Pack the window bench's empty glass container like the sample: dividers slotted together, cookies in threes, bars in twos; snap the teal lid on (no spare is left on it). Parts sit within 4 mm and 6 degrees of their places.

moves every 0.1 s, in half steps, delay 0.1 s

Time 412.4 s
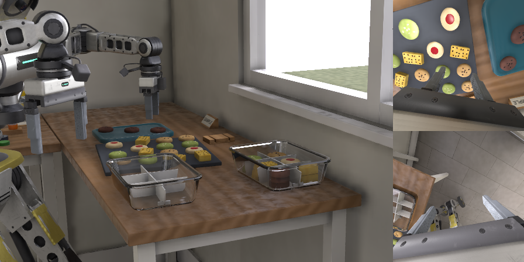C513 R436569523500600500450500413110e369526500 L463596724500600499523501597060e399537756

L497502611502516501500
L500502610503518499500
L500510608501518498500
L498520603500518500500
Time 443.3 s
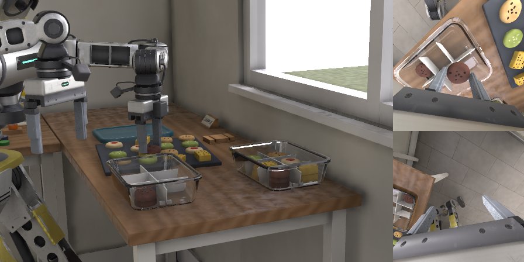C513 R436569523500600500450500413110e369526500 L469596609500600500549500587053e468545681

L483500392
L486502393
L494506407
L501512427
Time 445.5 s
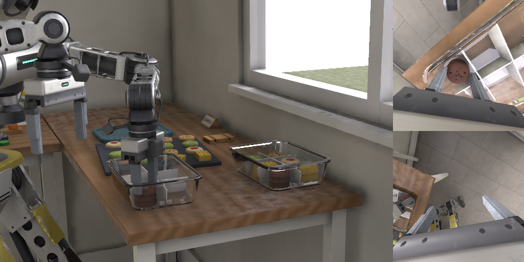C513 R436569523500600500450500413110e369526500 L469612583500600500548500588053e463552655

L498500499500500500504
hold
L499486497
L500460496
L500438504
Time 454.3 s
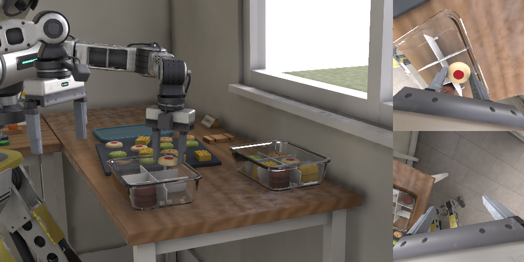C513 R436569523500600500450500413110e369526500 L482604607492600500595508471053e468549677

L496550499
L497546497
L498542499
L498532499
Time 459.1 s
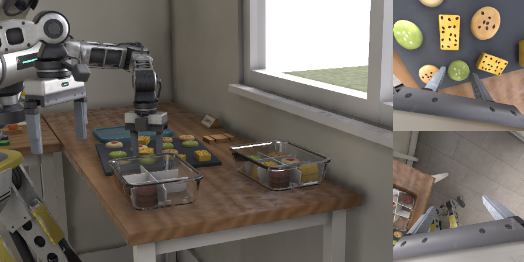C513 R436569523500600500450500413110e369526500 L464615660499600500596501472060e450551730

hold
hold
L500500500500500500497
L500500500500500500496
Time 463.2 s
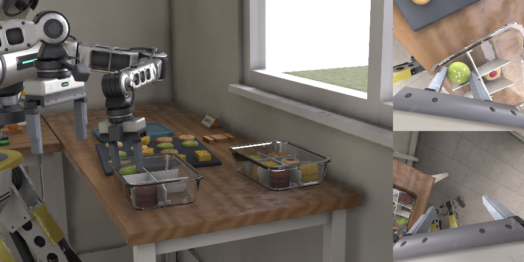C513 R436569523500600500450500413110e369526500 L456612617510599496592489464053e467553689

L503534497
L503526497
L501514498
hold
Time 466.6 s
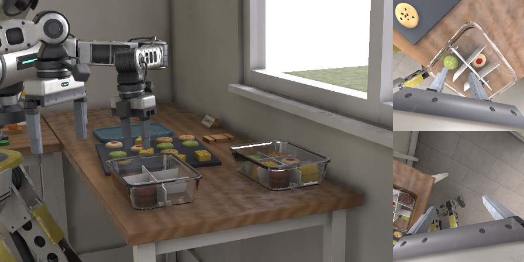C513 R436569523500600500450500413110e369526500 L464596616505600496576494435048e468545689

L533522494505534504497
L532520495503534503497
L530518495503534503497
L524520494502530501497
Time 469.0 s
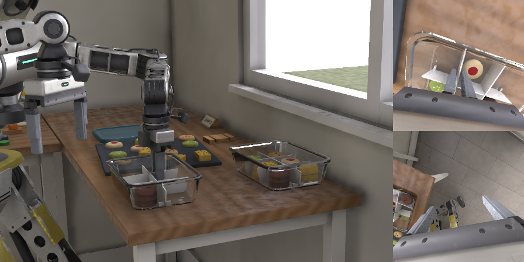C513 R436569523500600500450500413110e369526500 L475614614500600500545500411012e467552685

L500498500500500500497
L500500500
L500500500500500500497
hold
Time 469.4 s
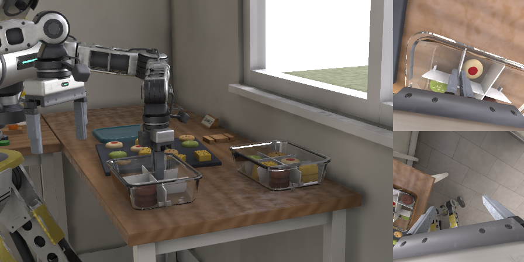C513 R436569523500600500450500413110e369526500 L475614614500600500545500411002e468552685

hold
L498500499500502500500
L498500499500506500500
L498500499500508500500
L498500499500510500500
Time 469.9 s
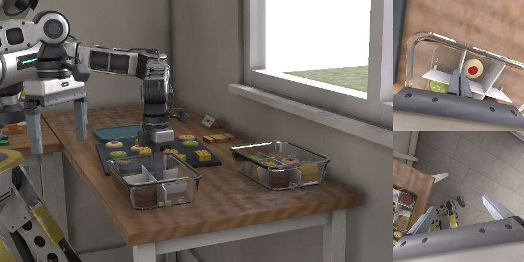C513 R436569523500600500450500413110e369526500 L474614614500600500543500410002e468552685

L496500499500510500500
L496500499500508500500
hold
hold
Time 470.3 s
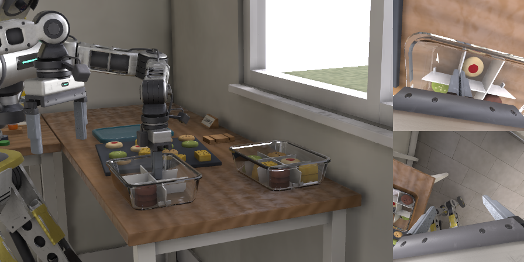C513 R436569523500600500450500413110e369526500 L474614613500600500537500407002e468552685

hold
L500500500500500500513
hold
hold
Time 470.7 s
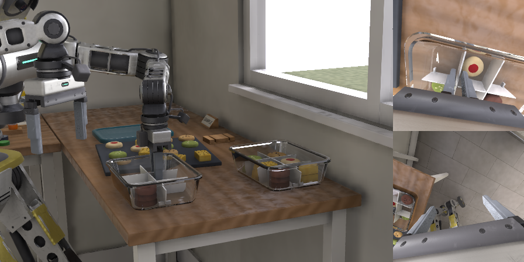C513 R436569523500600500450500413110e369526500 L474614613500600500537500407015e468552685

hold
L500488500
L500464500
L500436500
L500414500
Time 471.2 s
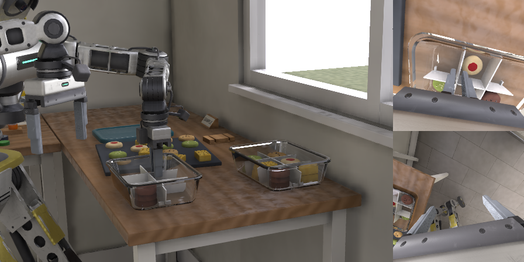C513 R436569523500600500450500413110e369526500 L474609613500600500537500407015e468548685

L500410500
L500420500e503456499
L500444500e503464499
L500474500
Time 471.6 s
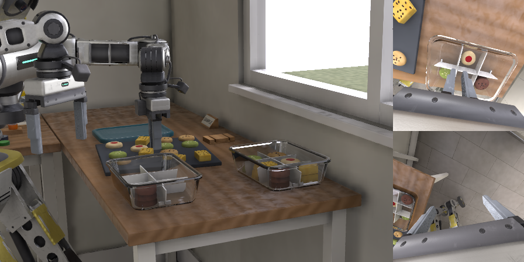C513 R436569523500600500450500413110e369526500 L474591613500600500537500407015e469539685

hold
hold
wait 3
L500502500
hold
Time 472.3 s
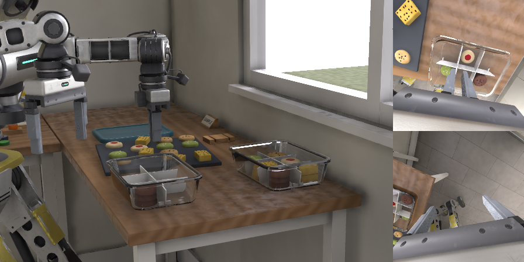C513 R436569523500600500450500413110e369526500 L474589613500600500537500407015e469539685

hold
hold
B497500503
B489500512
B477500524
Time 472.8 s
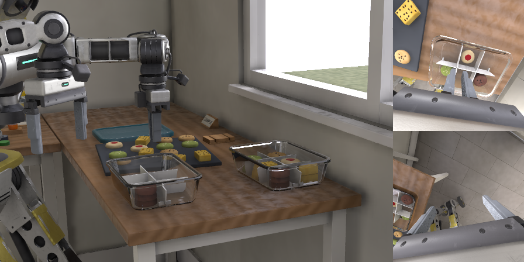C513 R437569524500600500451500413110e369526501 L473589614500600500538500407015e466539687

B465499537
R499498502 B455498547
B447497556
L499500502 B440497563
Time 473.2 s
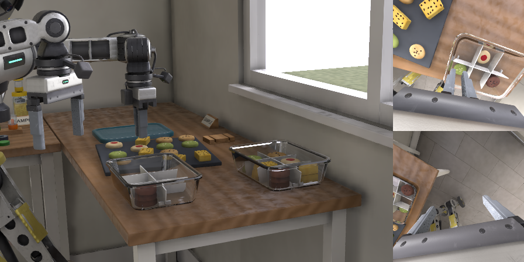C513 R433569536500600500462500408110e369526505 L458589630500600500548500412015e439539703

R499500502 B436496567
B435496569
B436496568
B440496564
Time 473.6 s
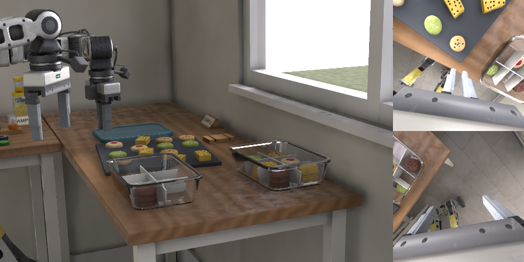C513 R423569555500600500481500402110e367526511 L429589652500600500565500424015e395539720

B445496558
R501500498 L501500498 B452497551
B461499541
B473500530
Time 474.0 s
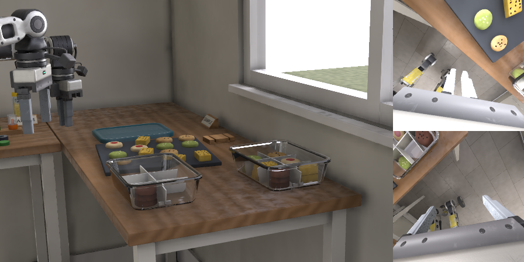C513 R412569568501600500498500400110e364526515 L402589664500600500577500436015e360539726

R503502499 B485500517
B497499508
R501502498 L503500497 B509500513
B522501528
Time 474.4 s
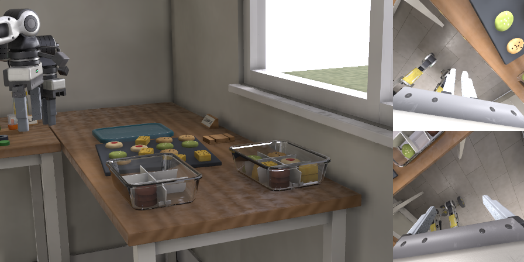C513 R410569572501600500503500400110e367526517 L395589668500600500580500440015e353539727

R503500503 L503502503 B533502544
B541502557
L499502502 B546502565
R501500503 B548503568
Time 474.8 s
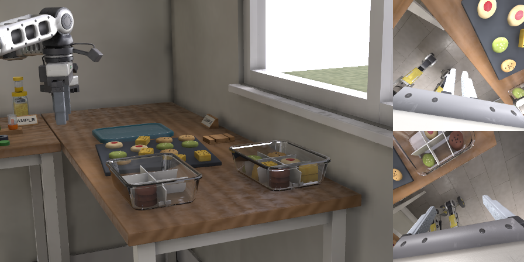C513 R431569594501600500517500402110e399526537 L402589687500600500588500452015e352539741

L499500502 B547503566
L499500502 B543503560
B535502550
R497500497 B525501536
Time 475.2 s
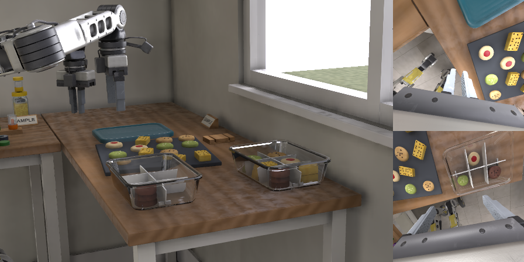C513 R454569629500600500536500407110e431526564 L407589714500600500595500470015e348539757

L499498497 B513500520
L500498496 B508500501
R500498496 B515500480
B529499462
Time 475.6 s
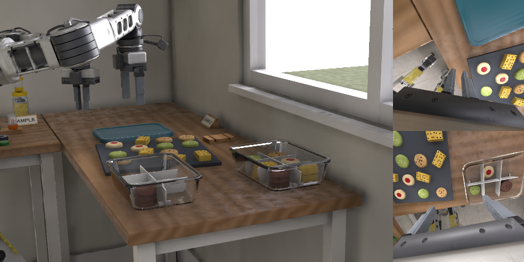C513 R458569637501600500540500408110e437526569 L409589721500600500596500474015e351539761

R504504500 L506504500 B540498451
B543498450
B535499458
B520500475
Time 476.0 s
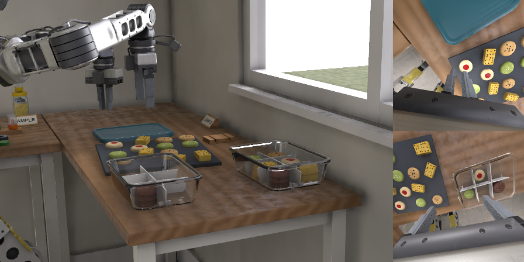C513 R469569629500600500526500404110e438526565 L432590719500600500592500460015e381539767

L496498500
R496496500
L497498501
hold
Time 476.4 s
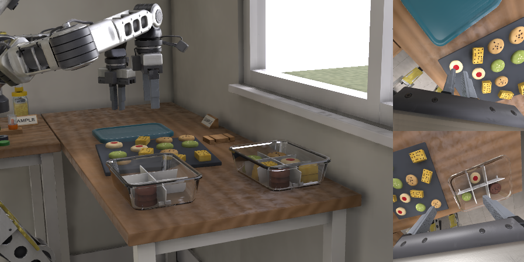C513 R471569627501600500524500403110e438526564 L436589718500600500591500458015e383539767

hold
hold
R483518521500514500460 L482490529500486500500
R465538544500528500460 L466480558500472500500
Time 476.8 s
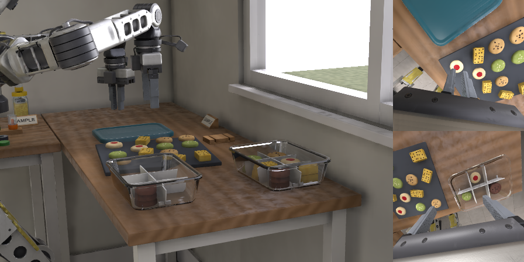C513 R470570629500600500520500402089e438526565 L435589720500600500592500461015e381539769

R454548555500536500471 L457474576500464500500
R454550557500538500500 L455474577500462500500
R454550557502540501500 L455472577500462500500
R453550559502540501500e528476543 L454472578500462500500
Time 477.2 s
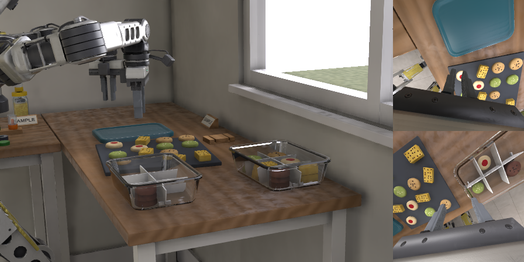C513 R460581641500600500492500400060e443524571 L425583737500600500599500488015e367537779

R454550555502538501500e528476548 L454472578502462501500
R456548551500538500500e531486551 L454472578501462503500
R460550547500532500500e532494556 L455474575499464502500
R466554542502524501500e528496554 L459476570500464500500
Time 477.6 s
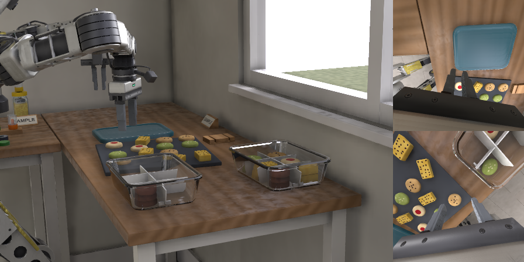C513 R450592653501600499466500406060e450520583 L415577754500600500599500517015e351535785

R470560538502514501500e528506554 L463482561500466500500
R475562531 L468486554500470500500
R489546517 L470492555
R501528503e506520500 L470496553502494501500
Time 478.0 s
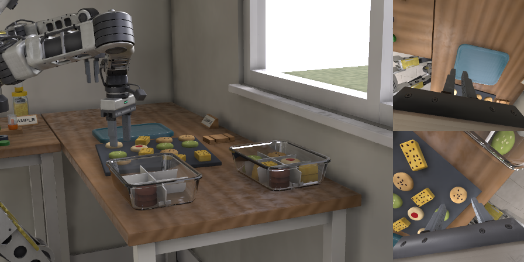C513 R445604659500600500460500408060e456522593 L408574767500600500593500536015e340535787

R504512495e500516494 L479498531
R503504497 L494498510
hold
hold
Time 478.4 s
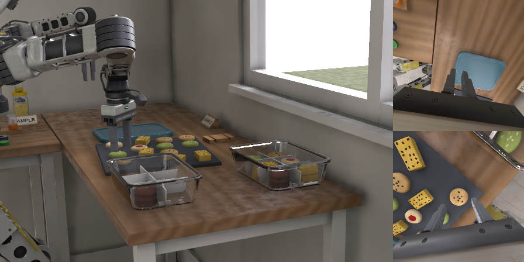C513 R446606659500600500460500408060e456524592 L405573771500600500593500537015e337535788

hold
R501514498
R501530498
R500536500
R500534500e506524507
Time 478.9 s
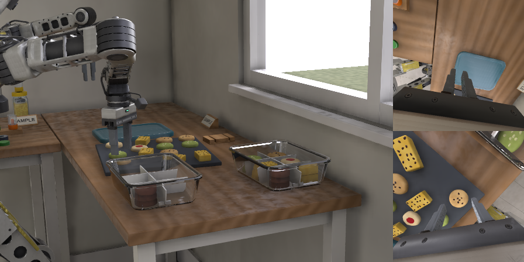C513 R446610658500600500460500408060e457526593 L405573771500600500593500537015e337535788

R501532498e504532500
R501528498500500500500e504526501
R500516500e502514505
hold
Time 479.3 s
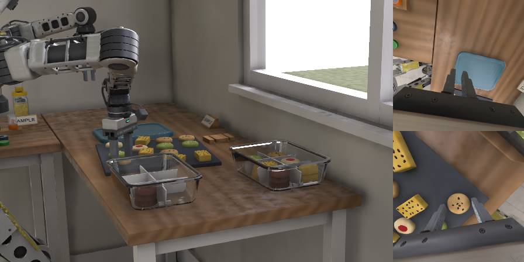C513 R446616658500600500460500408060e457531594 L405573771500600500593500537015e337535788

hold
R500500500500500500497
hold
R500500500500500500497
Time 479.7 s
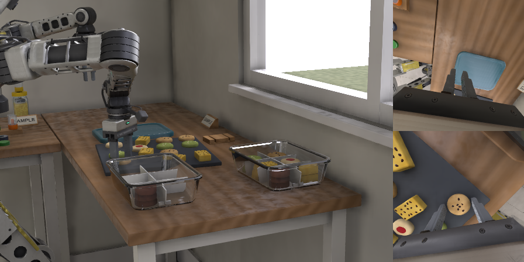C513 R446617658500600500460500408057e457531594 L405573771500600500593500537015e337535788

hold
R500500500500500500497
hold
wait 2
R500472500
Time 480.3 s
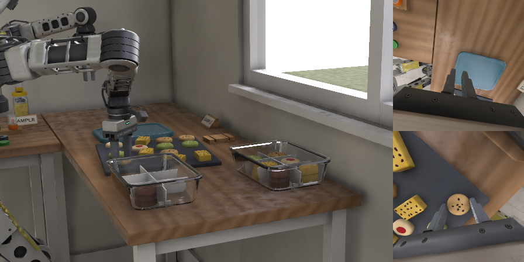C513 R446617658500600500460500408053e457531594 L405573771500600500593500537015e337535788

R501442498
R505418493
R515412484
R534432462500502500500
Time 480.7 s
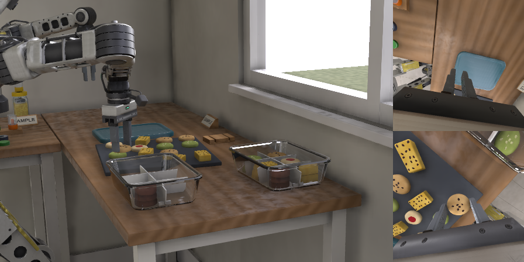C513 R447601657500600500460500408053e454526588 L405573771500600500593500537015e337535788

R555462438499504502500
R566486425497504501500e461512431
R570496422493504502500
R568500420486504503500
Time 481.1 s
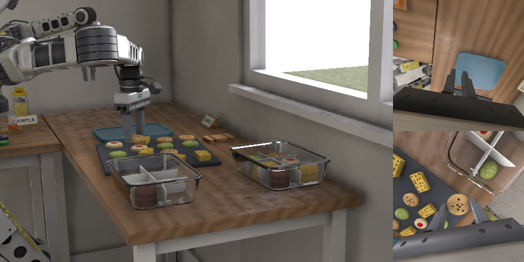C513 R460596642499600498458498409053e446528573 L405573771500600500593500537015e337535788

R567504419481506503500
R558510430
R547514448
R528516468498500499500
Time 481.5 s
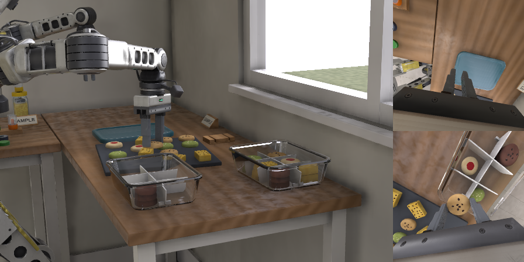C513 R473597627497600491455490411053e443531568 L405573771500600500593500537015e337535788

R515518484
R506512496
hold
hold
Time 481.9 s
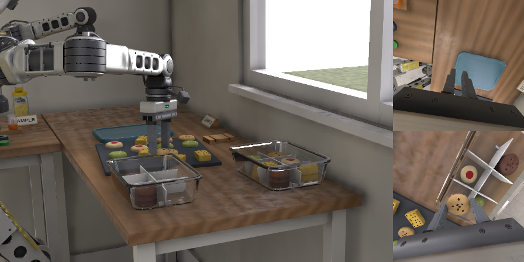C513 R475600625497599490455490411053e443532568 L405573771500600500593500537015e337535788

hold
hold
R499520497
R498540495501502498500
R498550495
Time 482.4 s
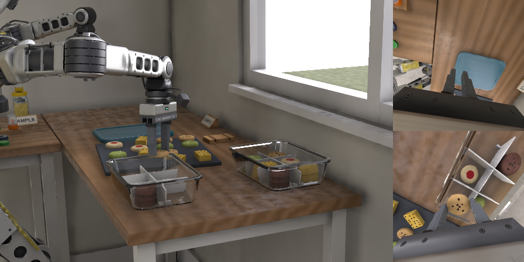C513 R475604625498599490455490411053e443533568 L405573771500600500593500537015e337535788

R498550495
R500546496
R500540496
R499534497
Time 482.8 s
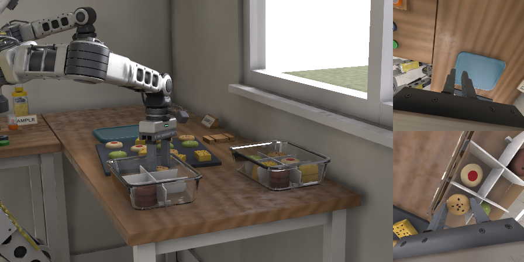C513 R474614624498599490455490411053e444535569 L405573771500600500593500537015e337535788

R499526497
R501514498
hold
hold
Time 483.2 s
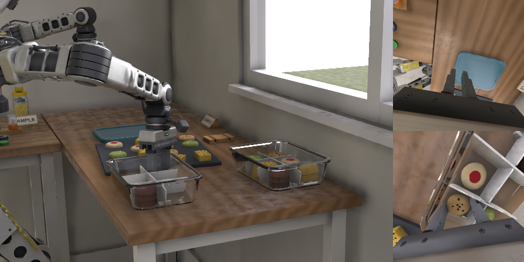C513 R474618623498599490455490411053e444536569 L405573771500600500593500537015e337535788

hold
R500498500500500500503
hold
R499486502
R500462504
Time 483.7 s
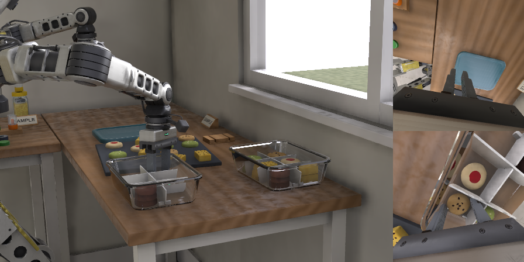C513 R474617623498599490455490411056e444536569 L405573771500600500593500537015e337535788

R502440507
R503424510
R502422527502502501504
R502430555504502500500
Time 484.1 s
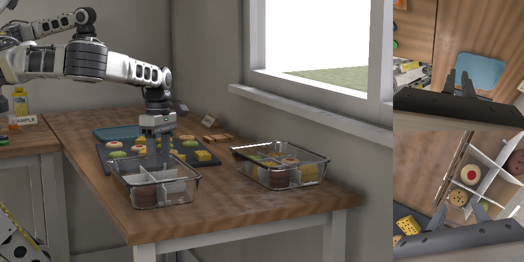C513 R475603625498600491454491412059e443533568 L405573771500600500593500537015e337535788

R504452581507502498500
R505480597509504499500e541472564
R505498605509504499500
R505500607510504497500
